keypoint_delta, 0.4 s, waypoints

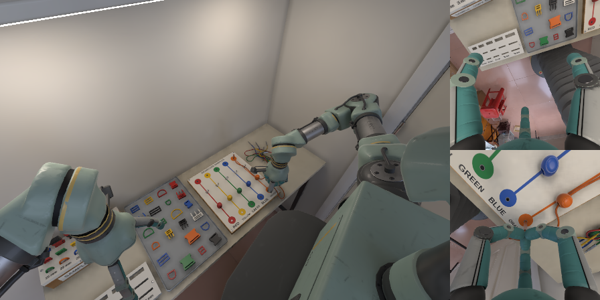R 195 729 479, 0 100 1, 44 -1 90, 0, tips 0 -9 133, 8 4 131, -4 3 133. L -206 467 136, 0 100 0, 62 0 78, 142, tips 0 82 147, 71 -41 147, -71 -41 147. Base. Camera 1537, 0 73 69, 100 1 0

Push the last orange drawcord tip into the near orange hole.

R501504501498499499498499499t500504498i497499498m505496497 L501500500499499500499500500 B500500500
